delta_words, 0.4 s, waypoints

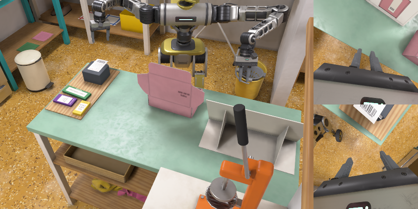R -368 900 1534, -12 99 -4, -90 -12 -42, 81. L 433 936 1163, -3 90 -44, -100 0 7, 25. Base. Camera 1062, -2 69 72, 100 2 0

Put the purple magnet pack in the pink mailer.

R right 0 tipaway 0 L tipaway 0 B500500609
